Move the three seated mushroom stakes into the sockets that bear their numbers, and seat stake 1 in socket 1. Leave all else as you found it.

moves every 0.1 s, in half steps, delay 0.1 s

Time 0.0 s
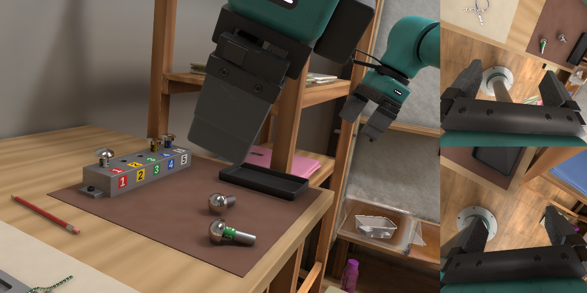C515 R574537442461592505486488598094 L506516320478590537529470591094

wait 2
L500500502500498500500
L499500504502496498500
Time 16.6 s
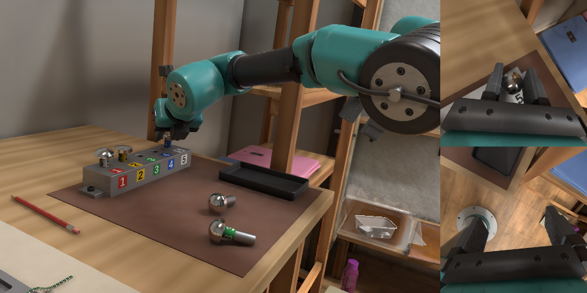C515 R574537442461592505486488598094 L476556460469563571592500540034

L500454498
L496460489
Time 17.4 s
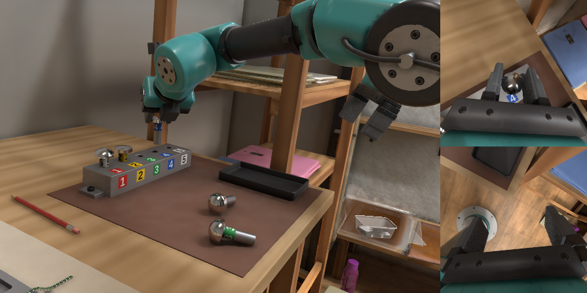C515 R574537442461592505486488598094 L471545451469563571592500540034

L497502497
hold
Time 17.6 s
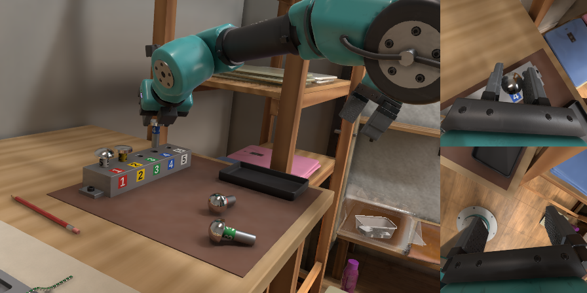C515 R574537442461592505486488598094 L470546449469563571592500540034

hold
L498506500500500500508
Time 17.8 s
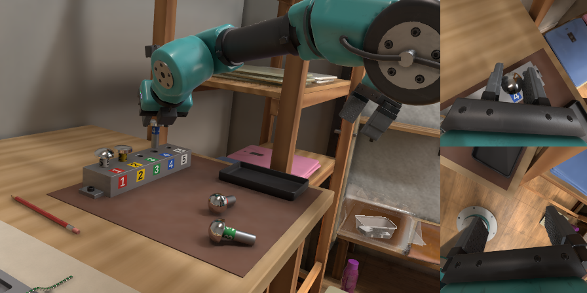C515 R574537442461592505486488598094 L470547449469563571592500540034

L498514500
L498520500
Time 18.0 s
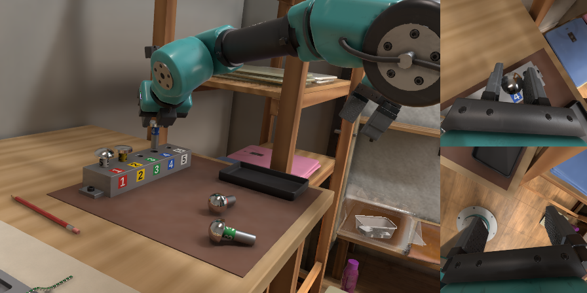C515 R574537442461592505486488598094 L470548449469563571592500540034

L500520500
L500526500
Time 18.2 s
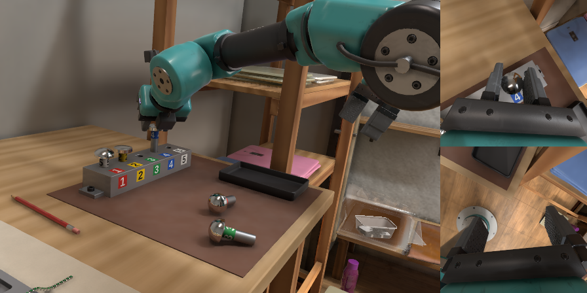C515 R574537442461592505486488598094 L470550449469563571592500540035

L500530500
L500528500
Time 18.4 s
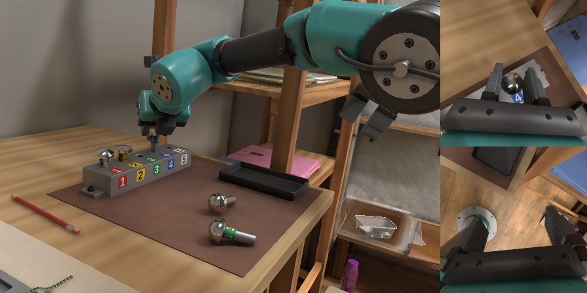C515 R574537442461592505486488598094 L470553449469563571592500540034

L500522500
L500516500
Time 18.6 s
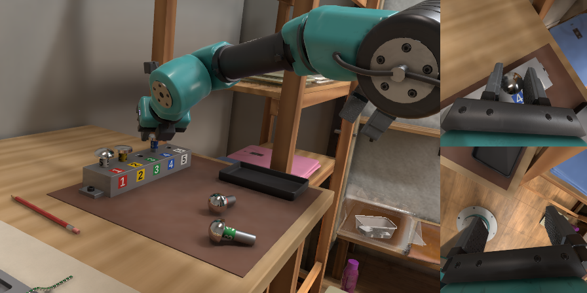C515 R574537442461592505486488598094 L470555449469563571592500540034

hold
hold
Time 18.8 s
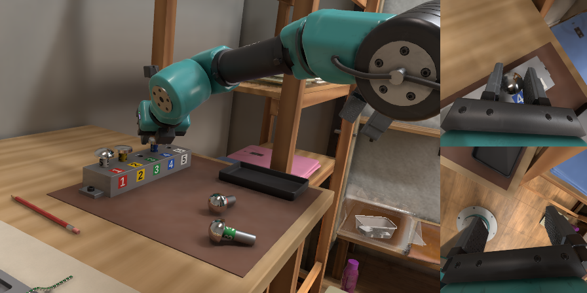C515 R574537442461592505486488598094 L470557449469563571592500540034

L500502500500500500511
hold
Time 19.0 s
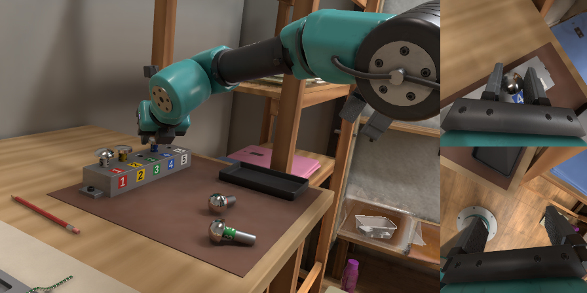C515 R574537442461592505486488598094 L470557449469563571592500540036

hold
hold
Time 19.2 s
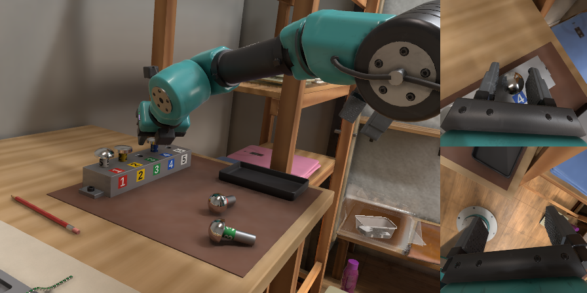C515 R574537442461592505486488598094 L470557449469563571592500540045

L500496500
L500482500
L500466498
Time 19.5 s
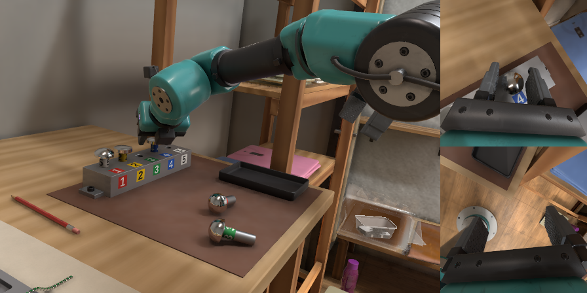C515 R574537442461592505486488598094 L470557449469563571592500540045

L496462493502502500500
L490468480502504500500
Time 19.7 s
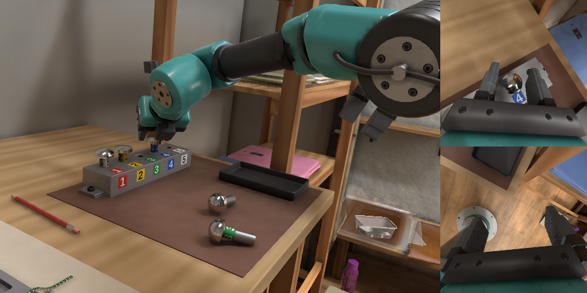C515 R574537442461592505486488598094 L470553449469563571592500540045

L476480456502506502500
L465486434502508502500
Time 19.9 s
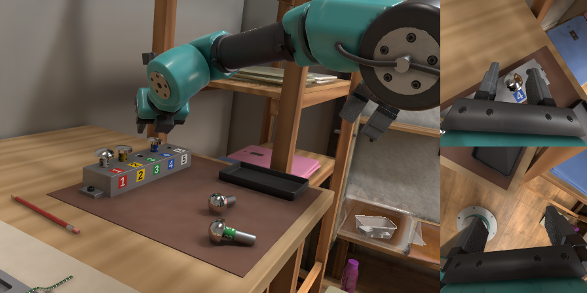C515 R574537442461592505486488598094 L469550447470563572592500539045

L456492417502508500500
L453494412504508501500
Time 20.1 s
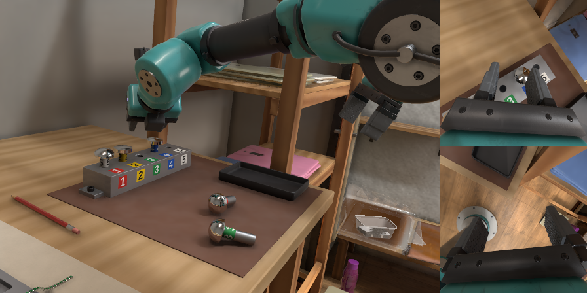C515 R574537442461592505486488598094 L465548440471562573593500536045

L453500414504508501500
L457504423502508502500
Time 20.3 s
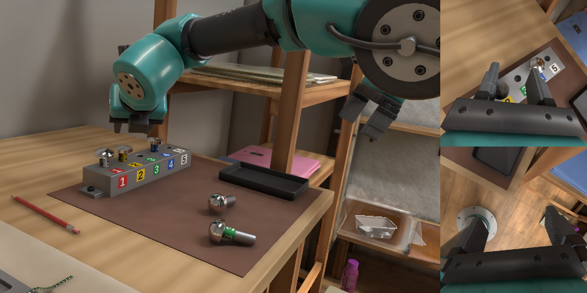C515 R574537442461592505486488598094 L462547433473561575594500534045

L470508445502508500500
L483508469502506500500
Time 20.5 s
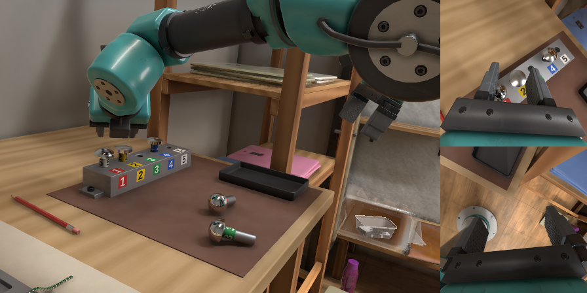C515 R574537442461592505486488598094 L455548422475559576595500531045

L493508485
hold
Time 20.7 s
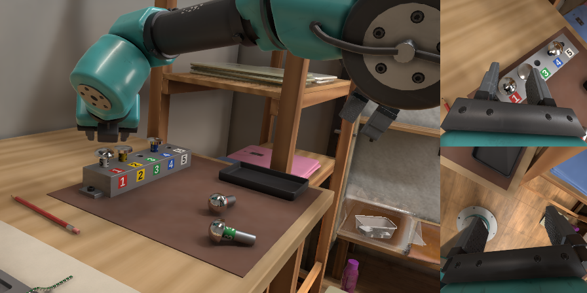C515 R574537442461592505486488598094 L454549418477559578596500529045

hold
hold
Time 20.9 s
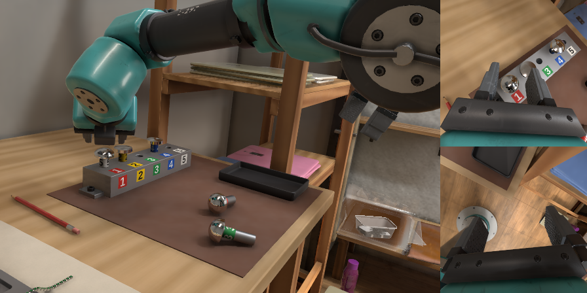C515 R574537442461592505486488598094 L453549418477559578596500528045

L498516502
L498530502
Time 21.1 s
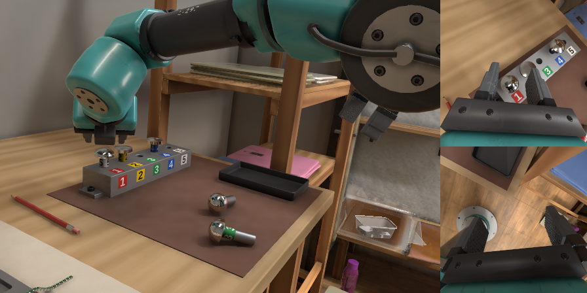C515 R574537442461592505486488598094 L453549418477559578596500528045

L498536500
L498526500
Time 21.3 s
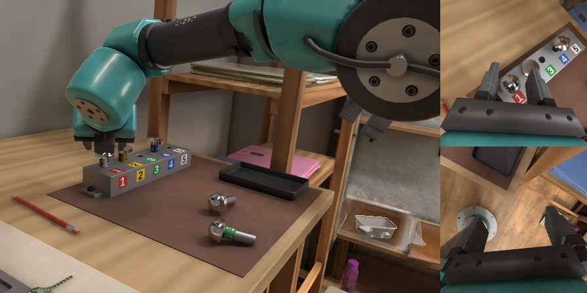C515 R574537442461592505486488598094 L453553418477559578596500528045

L498518500
hold
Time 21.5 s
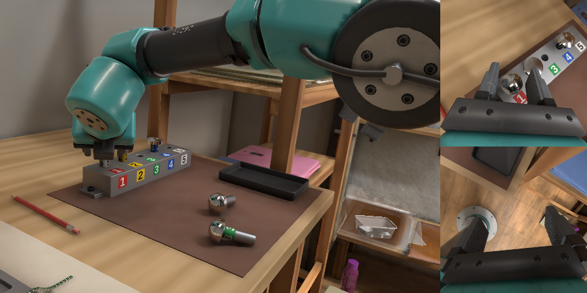C515 R574537442461592505486488598094 L453556418477559578596500528045

hold
L500500500500500500460
L500500500500500500460
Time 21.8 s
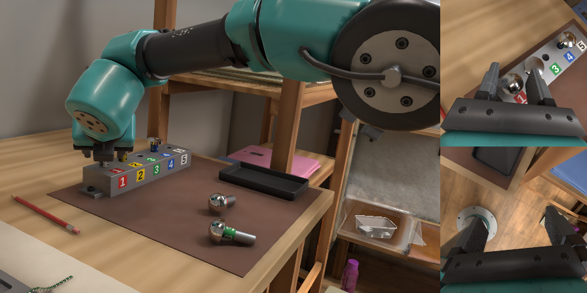C515 R574537442461592505486488598094 L453556418477559578596500528045

L500500500500500500460
L500500500500500500464
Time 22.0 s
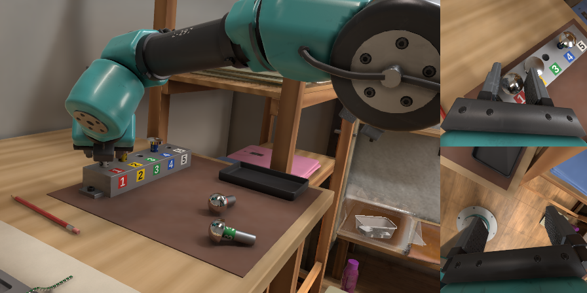C515 R574537442461592505486488598094 L453556418477559578596500528036

L500496500
L502482500
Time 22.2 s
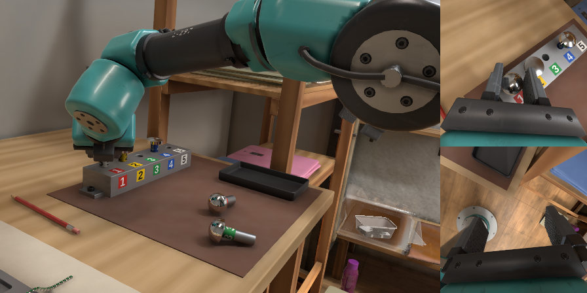C515 R574537442461592505486488598094 L453556418477559578596500528034

L502462500
L502448500
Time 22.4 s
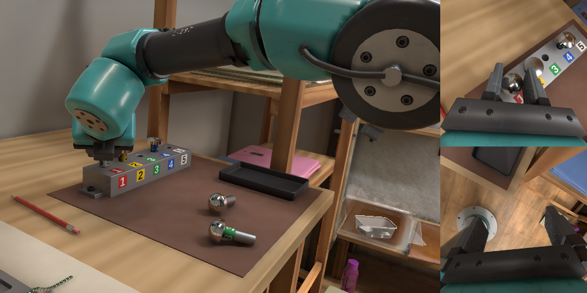C515 R574537442461592505486488598094 L453555418477559578596500528034

L503440503
L513438522
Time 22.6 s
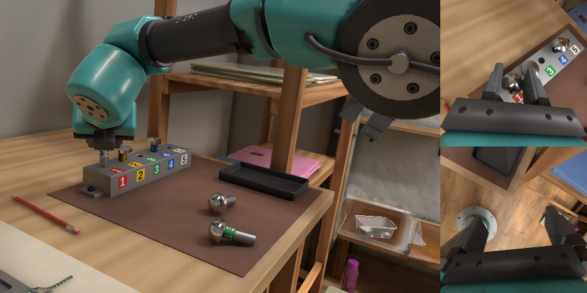C515 R574537442461592505486488598094 L453550418477559577596500528034

L525442542
L537454566
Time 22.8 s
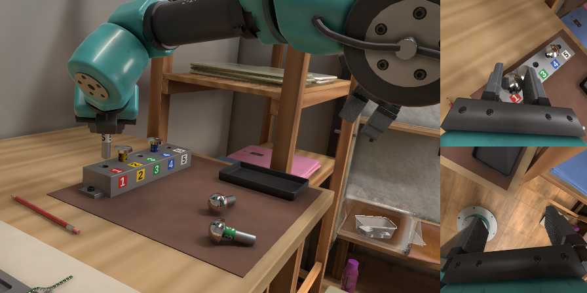C515 R574537442461592505486488598094 L454543420477559578596500528034

L543468579
L550482590
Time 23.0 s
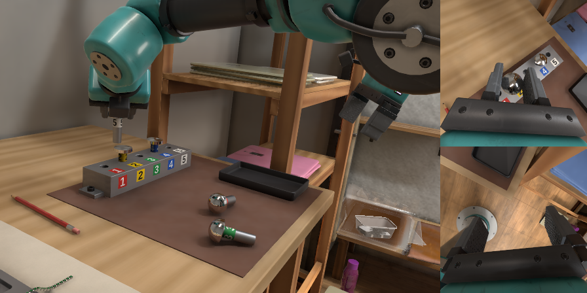C515 R574537442461592505486488598094 L458538427477559578596500528034

L552492591
L552508591
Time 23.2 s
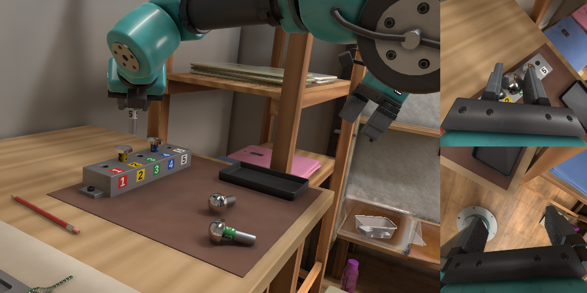C515 R574537442461592505486488598094 L463535436477559578596500528034

L549518588
L543532577
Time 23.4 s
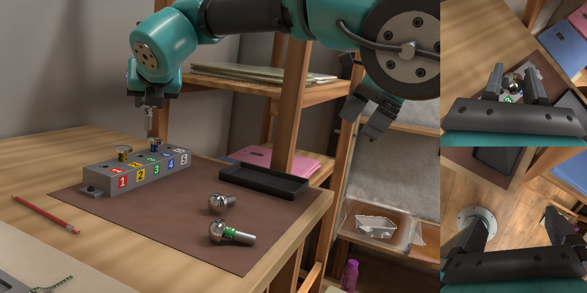C515 R574537442461592505486488598094 L469536446477559578596500528034

L533540560
L520540539
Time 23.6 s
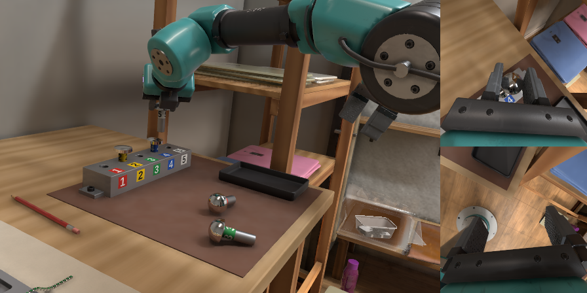C515 R574537442461592505486488598094 L474539455477559577596500528034

L510530516
L501518504
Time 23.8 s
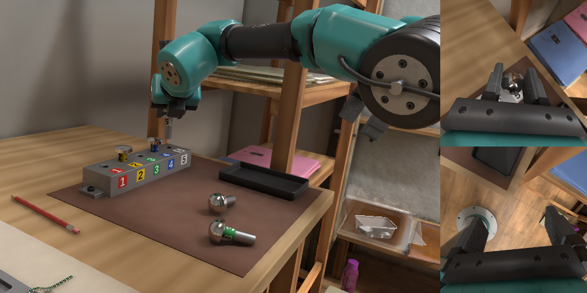C515 R574537442461592505486488598094 L476544460477559578596500528034

L500506500
hold
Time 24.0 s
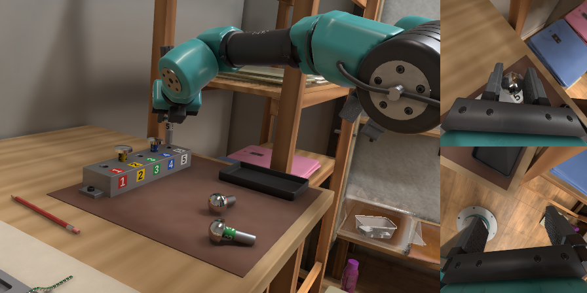C515 R574537442461592505486488598094 L477546460477559578596500528034

hold
L498506500500500500508
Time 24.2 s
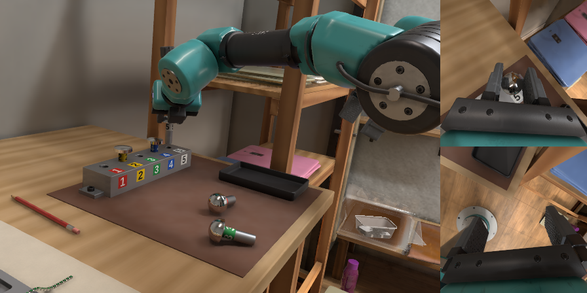C515 R574537442461592505486488598094 L477546460477559578596500528034

L498514500
L500520500
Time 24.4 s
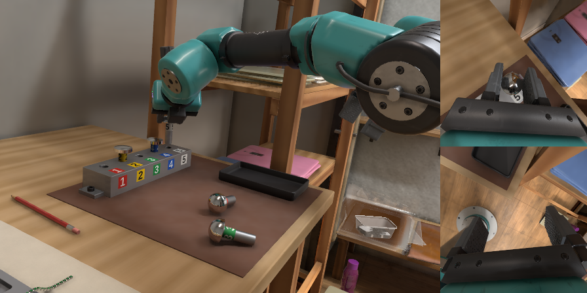C515 R574537442461592505486488598094 L476547460477559578596500528034

L500520500
L500524500
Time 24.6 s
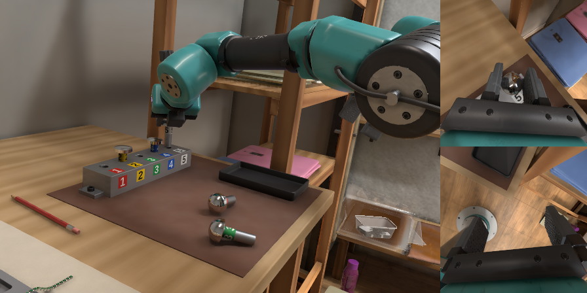C515 R574537442461592505486488598094 L476548460477559578596500528034

L500528500
L500528500
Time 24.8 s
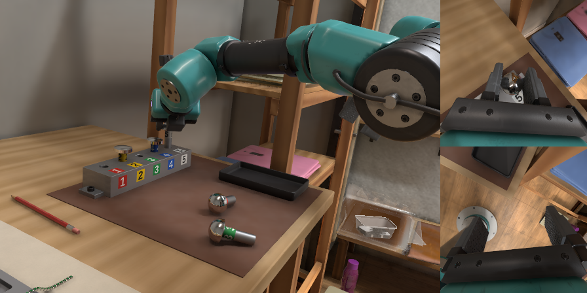C515 R574537442461592505486488598094 L476551460477559578596500528035

L500524500
L500512498
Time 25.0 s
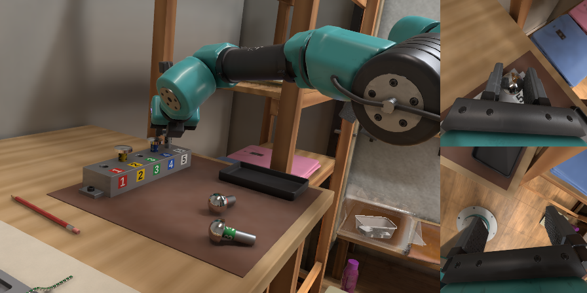C515 R574537442461592505486488598094 L476555460477559578596500528035

hold
L500500500
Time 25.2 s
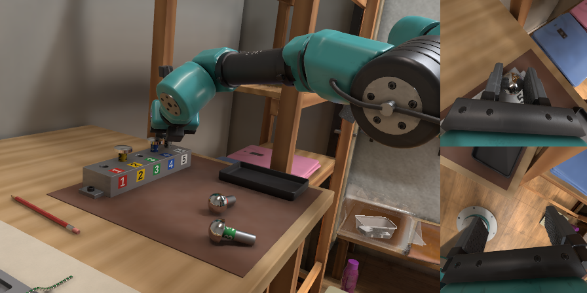C515 R574537442461592505486488598094 L476556460477559578596500528035

hold
L500500500500500500510
hold
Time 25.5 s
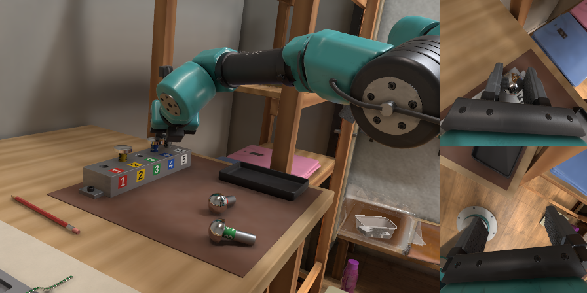C515 R574537442461592505486488598094 L476556460477559578596500528035

hold
hold
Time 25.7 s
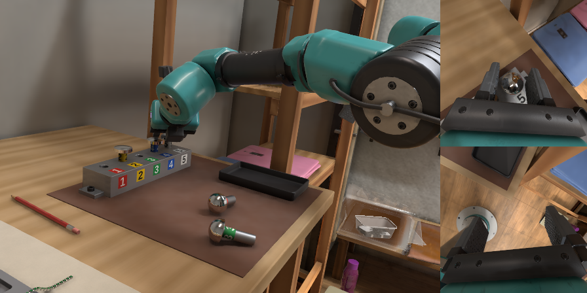C515 R574537442461592505486488598094 L476556460477559578596500528045

L500498500
L500482500
L500466500500502500511
